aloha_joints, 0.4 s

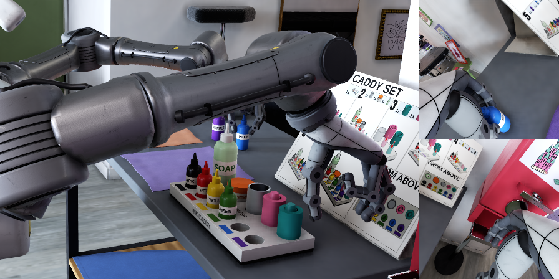R joints 58 122 -46 103 -75 65 -158, 468 -527 184, 0 0 -100, 97 -26 0, 56, tips 13 15 134, 25 86 135, 7 87 135, -11 44 71. L joints 83 64 -70 100 79 -60 34, 740 214 58, 0 0 -100, -91 42 0, 26, tips 15 -28 134, 26 -70 135, 7 -71 135, -11 -44 66. Torso joints 486. Base. Camera -56 -1136 525, 44 85 -31, 90 -44 6
[1.455, 1.110, -1.223, 1.737, 1.377, -1.044, 0.586, 0.25, 0.015, -0.028, 0.134, 0.026, -0.070, 0.135, 0.007, -0.071, 0.135, -0.011, -0.044, 0.066, 1.015, 2.133, -0.799, 1.792, -1.308, 1.137, -2.758, 0.54, 0.013, 0.015, 0.134, 0.025, 0.086, 0.135, 0.007, 0.087, 0.135, -0.011, 0.044, 0.071, 0.486, 0.000, 0.000, 0.000]

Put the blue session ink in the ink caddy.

[1.469, 1.112, -1.215, 1.732, 1.393, -1.058, 0.579, 0.11, 0.016, -0.041, 0.131, 0.025, -0.064, 0.134, 0.007, -0.065, 0.133, -0.011, -0.045, 0.062, 1.015, 2.134, -0.800, 1.793, -1.307, 1.137, -2.758, 0.54, 0.013, 0.014, 0.134, 0.026, 0.087, 0.135, 0.007, 0.087, 0.135, -0.011, 0.044, 0.070, 0.486, 0.000, 0.000, 0.000]
